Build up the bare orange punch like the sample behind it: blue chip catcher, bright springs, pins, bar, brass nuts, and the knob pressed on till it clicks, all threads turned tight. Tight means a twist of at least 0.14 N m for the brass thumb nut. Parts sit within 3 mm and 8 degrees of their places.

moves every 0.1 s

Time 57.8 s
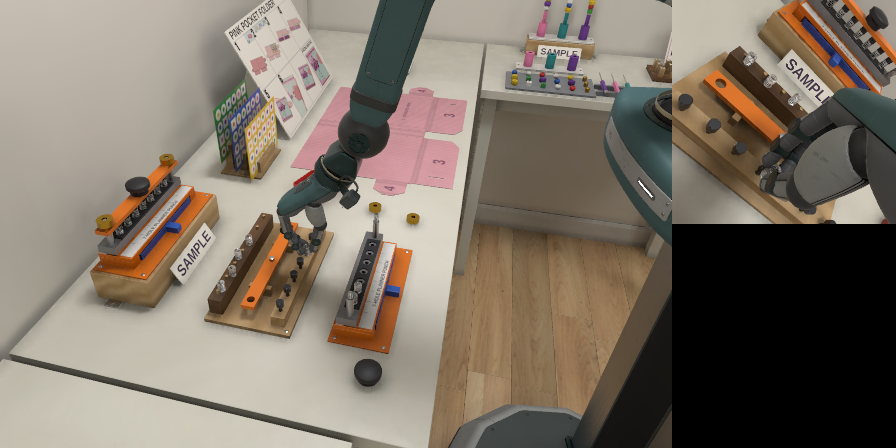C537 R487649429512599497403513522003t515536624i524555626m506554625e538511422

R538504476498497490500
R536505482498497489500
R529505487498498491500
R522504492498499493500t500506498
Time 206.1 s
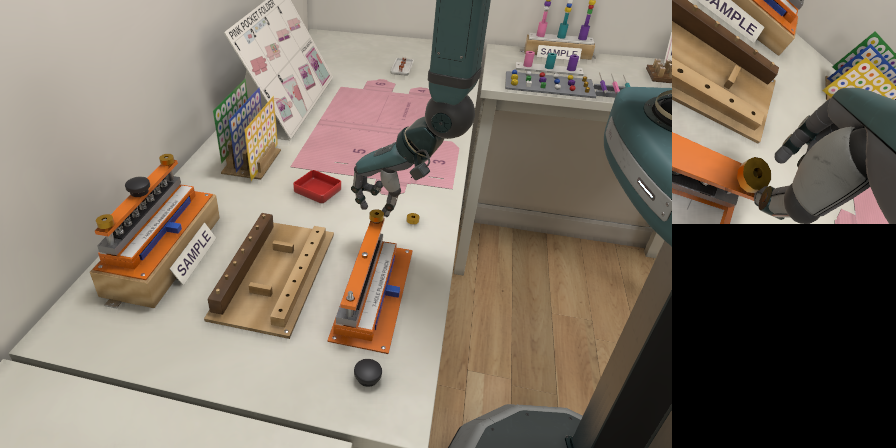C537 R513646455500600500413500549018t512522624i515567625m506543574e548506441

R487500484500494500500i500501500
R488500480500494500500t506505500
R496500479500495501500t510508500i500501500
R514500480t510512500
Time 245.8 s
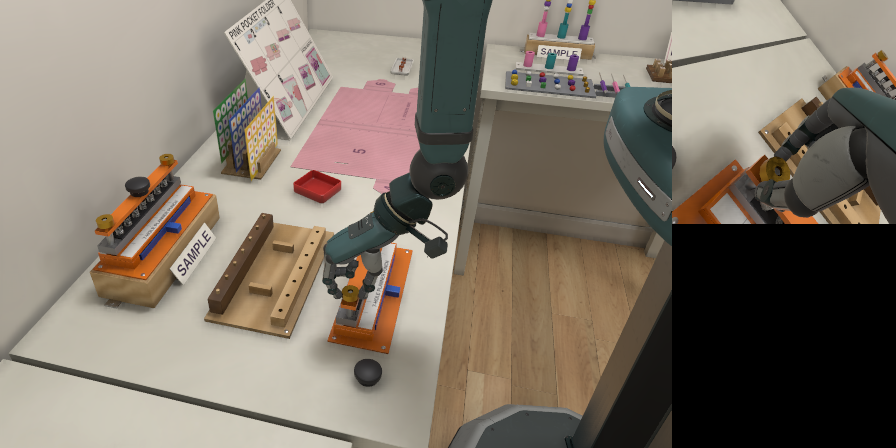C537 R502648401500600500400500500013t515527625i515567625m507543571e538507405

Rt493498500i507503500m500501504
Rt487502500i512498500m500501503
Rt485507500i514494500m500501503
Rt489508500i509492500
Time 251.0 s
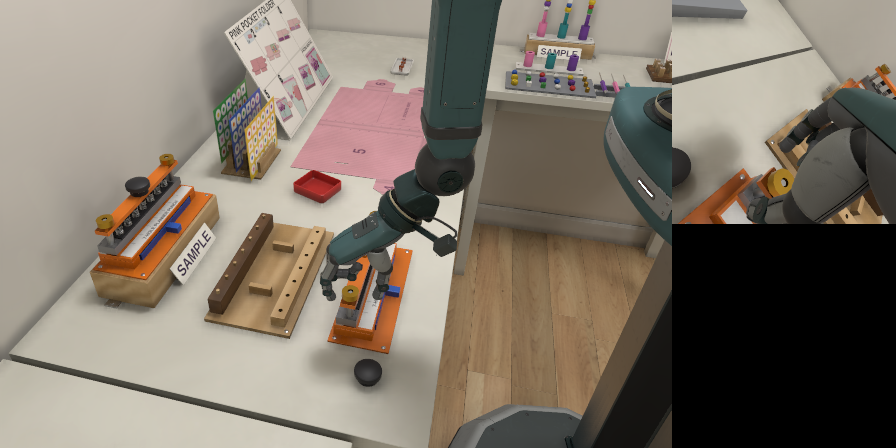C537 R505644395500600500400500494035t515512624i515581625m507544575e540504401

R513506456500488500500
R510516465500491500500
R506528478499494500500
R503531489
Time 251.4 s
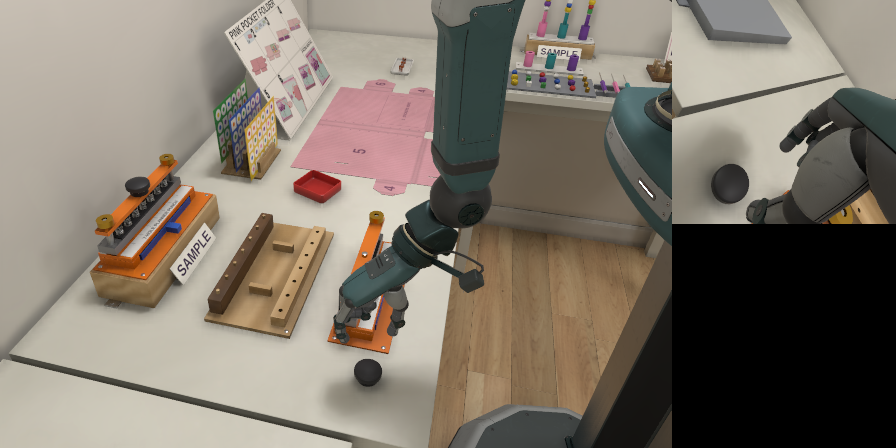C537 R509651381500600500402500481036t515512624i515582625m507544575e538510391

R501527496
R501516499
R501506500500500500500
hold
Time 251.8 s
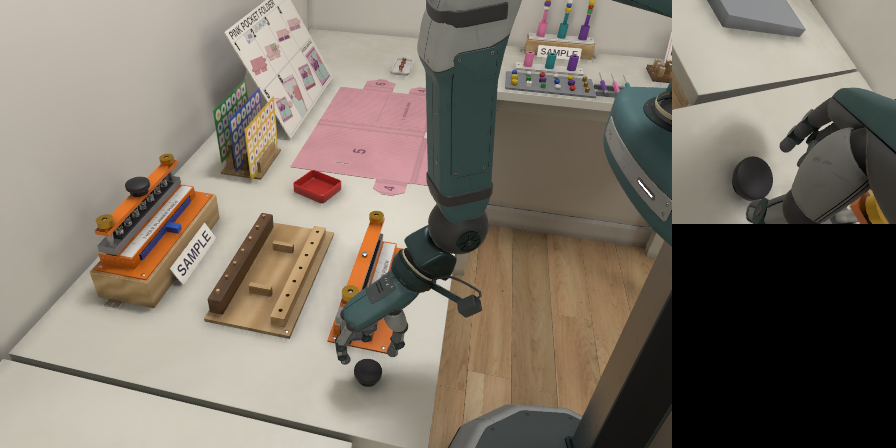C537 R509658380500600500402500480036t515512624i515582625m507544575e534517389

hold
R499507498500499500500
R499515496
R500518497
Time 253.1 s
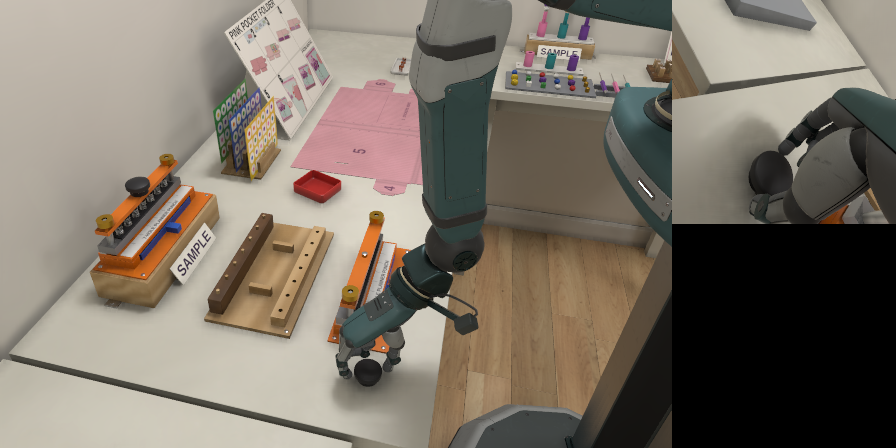C537 R509665379500600500402500479028t515517624i515577625m507544575e532525388

Rt500504500i500495500
Ri500495500
Rt500504500i500495500
Rt500505499i500494499m500500499
Rt502520495i503481495m500500497
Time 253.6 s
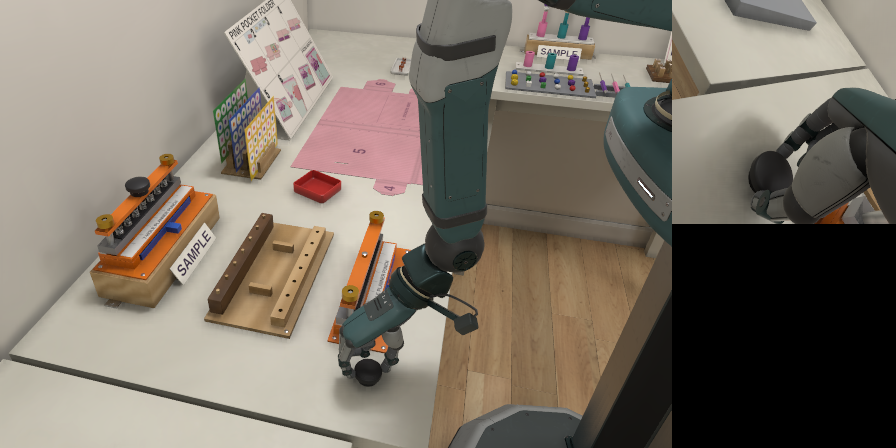C537 R509665379500600500402500479023t515520624i515572625m507544574e532525388

Rt503534489i505468488
R500495500t504537486i506465485m500500497
R500484501t504537486i505464485m500500497
R500470503i504464485m500500497
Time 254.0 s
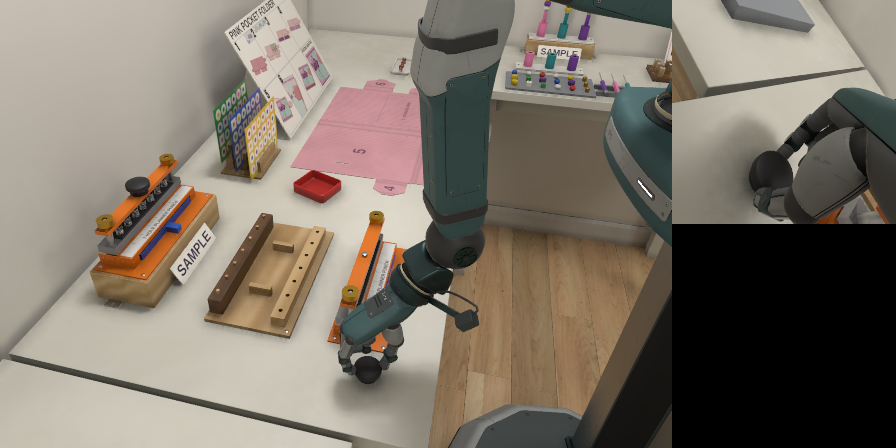C537 R509663379500600500402500479020t515522624i514570625m507544571e533522388

R499457506500501500500m500500497
R496454514500504500500m500500497
R493458526500508500500
R491471539500511500500m500500497
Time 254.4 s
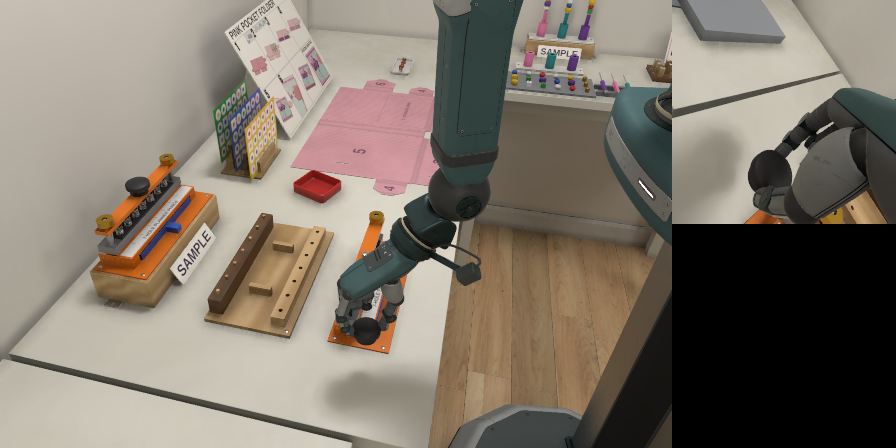C537 R507645385500600500401500485019t515523624i517571625m507544567e540504394

R491486548500513500500
R494496553500514499500m500500497
R498499556500514500500
R503500556501514500500
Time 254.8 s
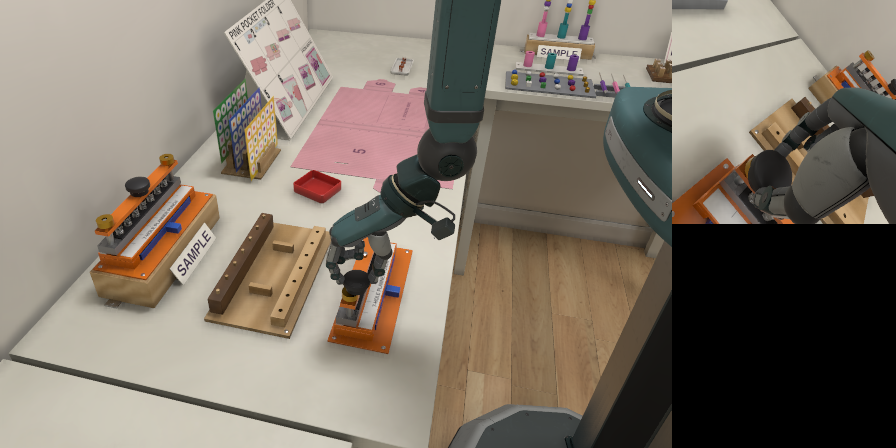C537 R505641405500600499400500505019t515523624i517571625m507544564e542501408

R508501554500514500500t505536486m500501499
R509501546500512500500
R507502533501509500500
R505503520501505500500
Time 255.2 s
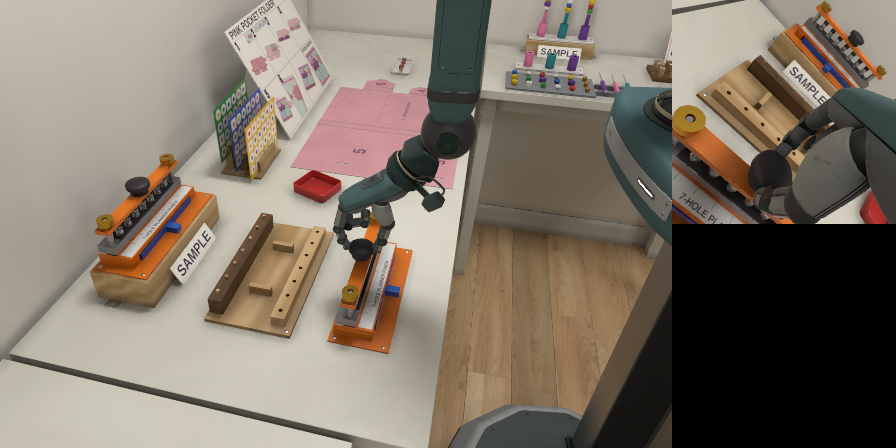C537 R508641423500600499402500522020t515523624i517571625m507545563e543501420

R503502511
R501501506501501500500
hold
Rt506537486
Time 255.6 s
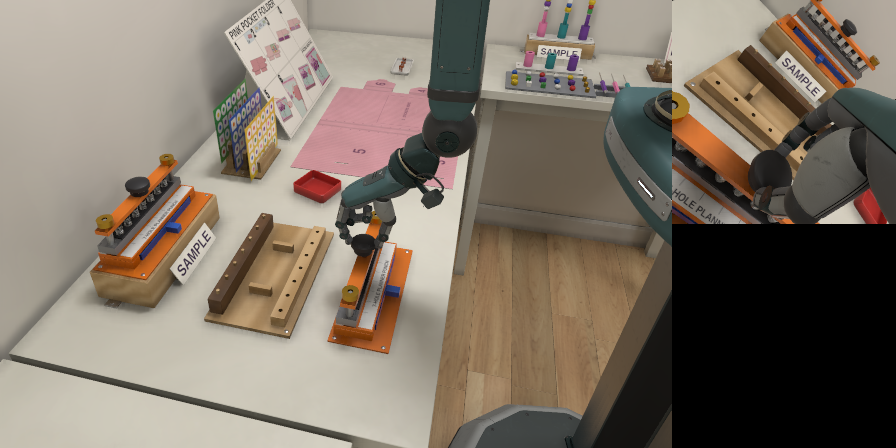C537 R508642426500600500403500524020t515523624i517571625m507545563e543502422

hold
hold
R501501500
R501503500
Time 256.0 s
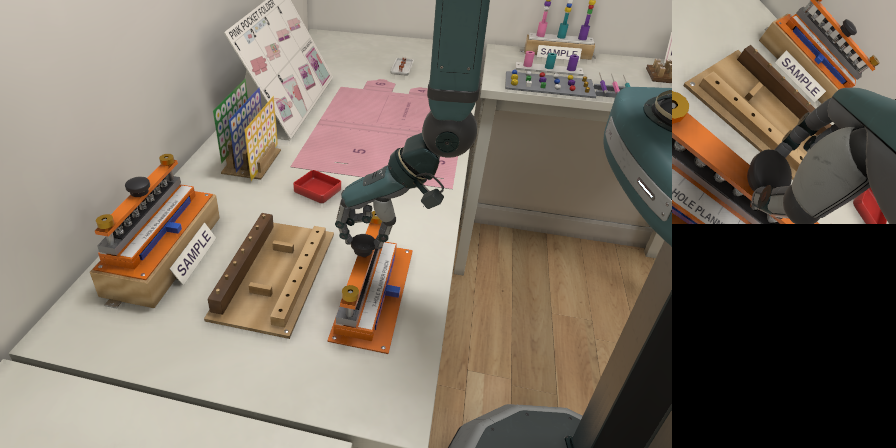C537 R508642426500600500403500524020t516523624i517571625m507545563e543502422

R501505499
R500506500
R500506500
R500506500
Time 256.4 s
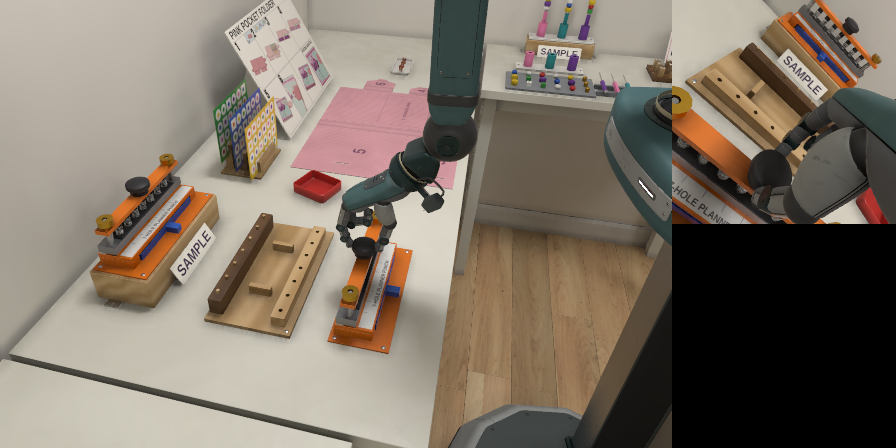C537 R509644426500600500403500524020t516523624i517571625m507545563e542503422

R500509500
R500511500
R500512500t503537486
R500514500
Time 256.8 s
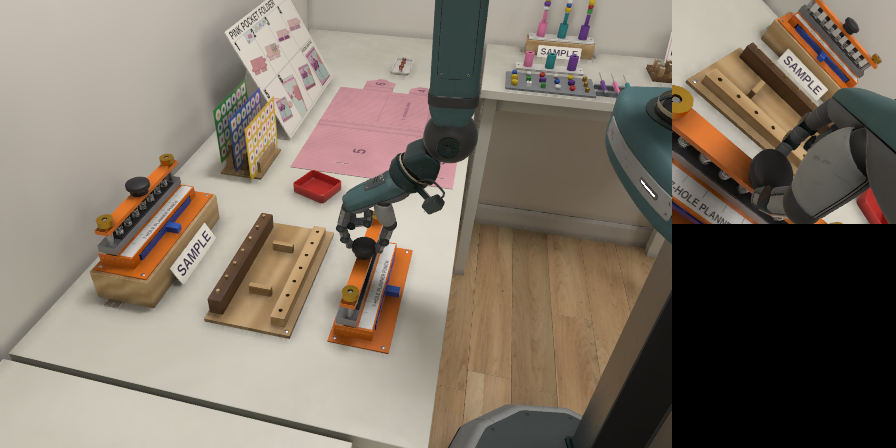C537 R509644426499600500403499524020t516523624i517571625m507545563e542504422

R500517500
R500519500
R499500501
hold
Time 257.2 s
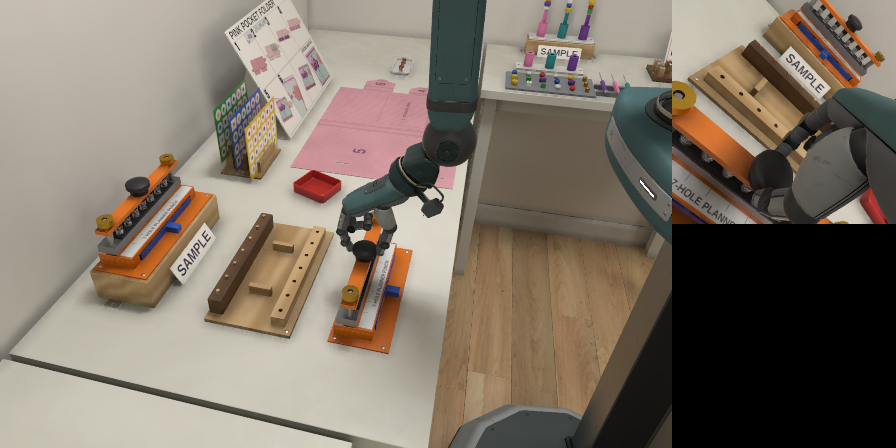C537 R509645426500600500403500524021t515522624i517570625m507545563e541504422

hold
hold
hold
hold
R500500500
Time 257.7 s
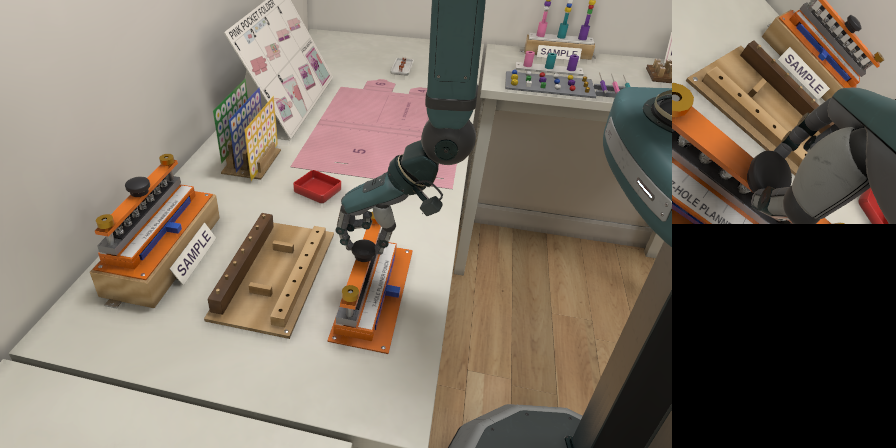C537 R508645426500600500403500524021t515521624i517569625m507545563e541504422

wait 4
R500500500
hold
hold
Rt503528492i502474491
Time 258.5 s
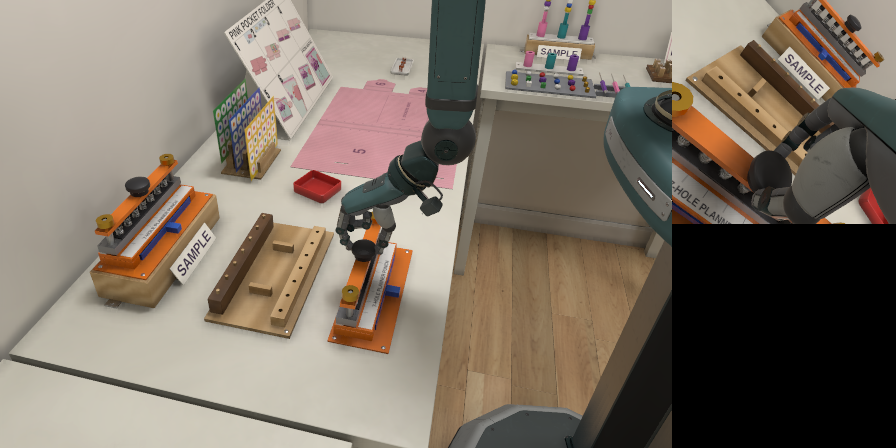C537 R508645426500600500403500524021t515521624i517569625m507545563e541505422

R501498500500500500500t500508499i500492499
R501497499t500499500i500501500
Rt500497500i500503500
Rt500494500i500505500m500500501
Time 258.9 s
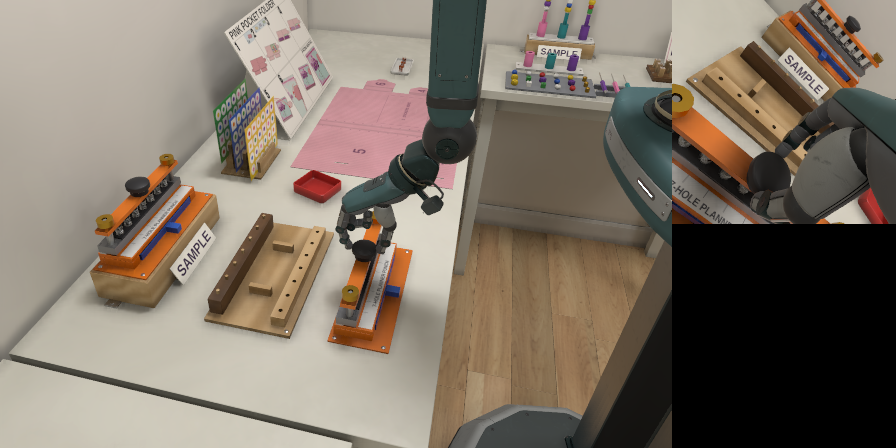C537 R508645426500600500403500524025t515519624i517572625m507545563e542504422

Rt501485499i500516500m500499505
Rt500489500i499513500m500500506
Rt500494500i499508500m500500506
Rm499500506
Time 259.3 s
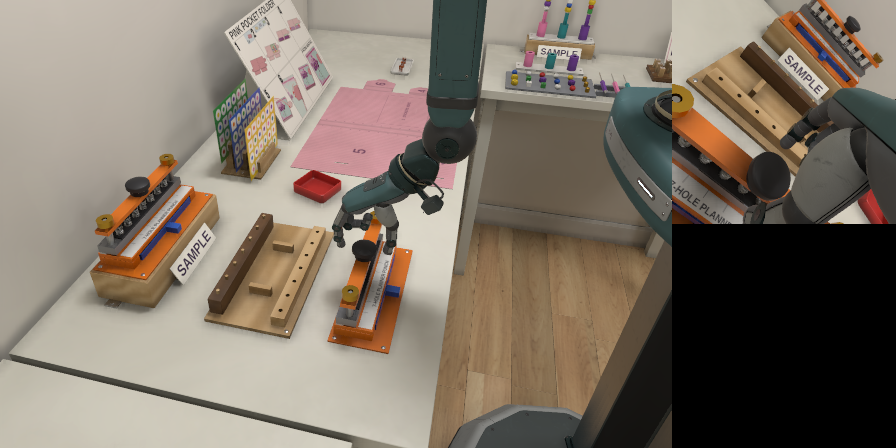C537 R508645426500600500403500524043t515507624i516586626m507544569e542504422

Ri499500500m499499505
hold
Rm500500502
hold
R500499500
R500497500
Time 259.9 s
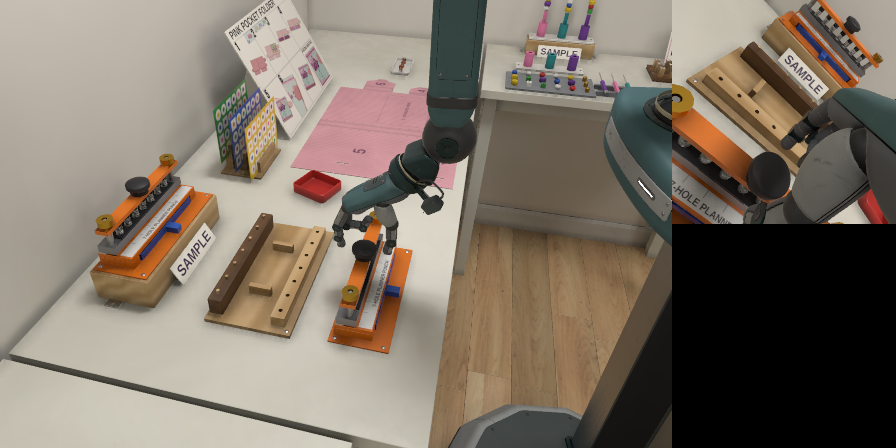C537 R508645426500600500403500524042t515508624i515585626m506544574e542504422

R501487500
R501475502500501500500
R503462507500502500500
R505457512500504500500
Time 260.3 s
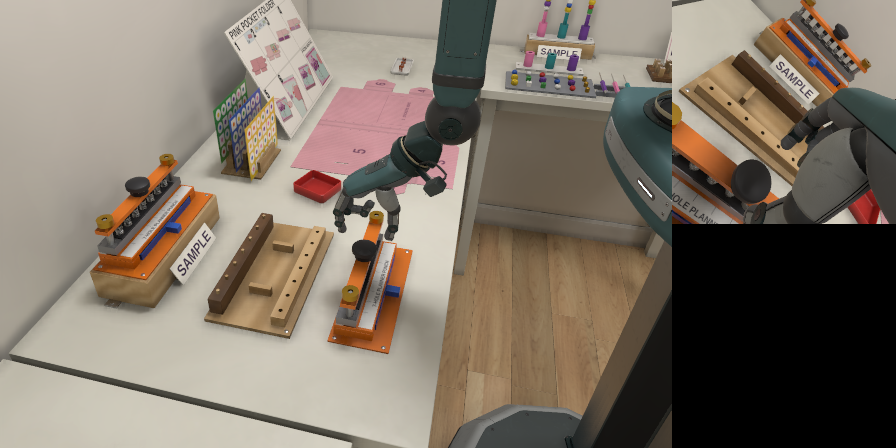C537 R509635427500600500403500525042t515508624i515585626m506544574e548495421

R505461514500504500500
R504471512500503499500
R502485507500502499500
hold
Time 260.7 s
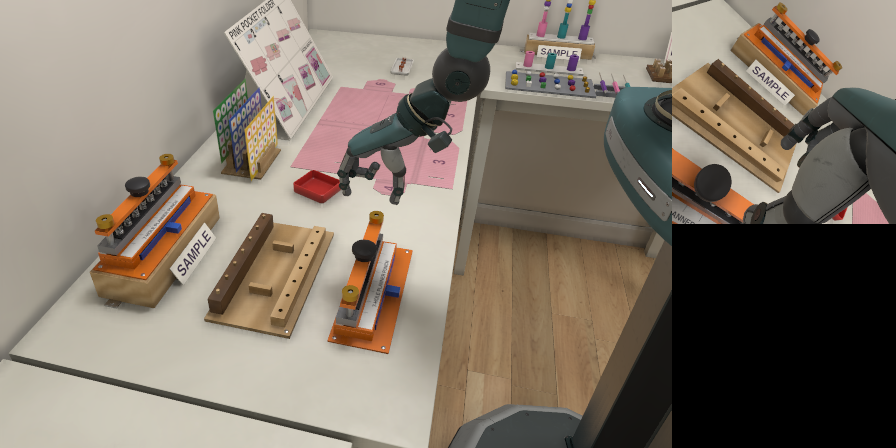C537 R511622432500600500404500530042t515508624i515585626m506544574e560484421

R500500500500500500500
R500500500
hold
hold
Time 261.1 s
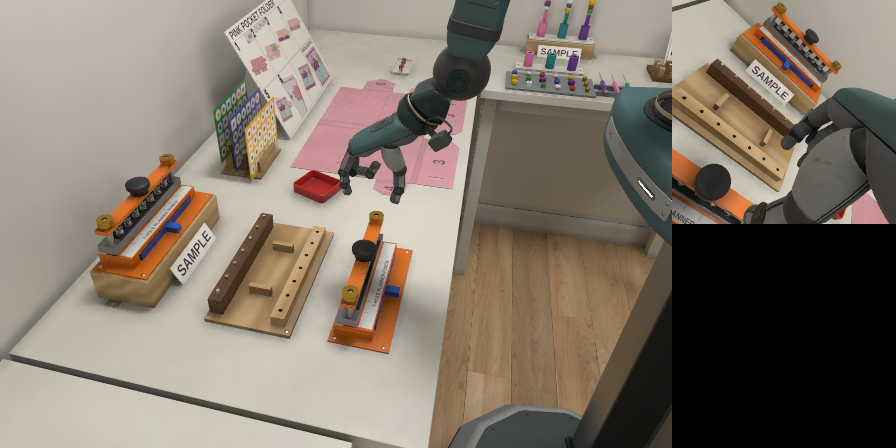C537 R511622432500600500404500530042t515508624i515585626m506544574e560484421

hold
hold
hold
hold
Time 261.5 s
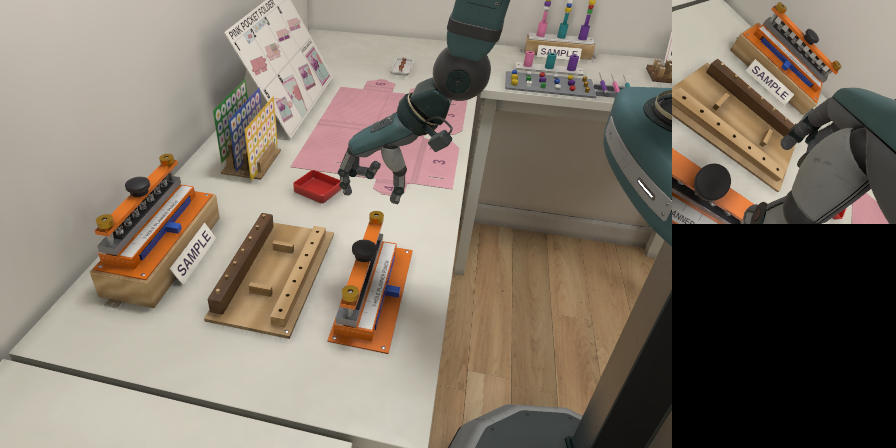C537 R511622432500600500404500530042t515508624i515585626m506544574e560484421

done
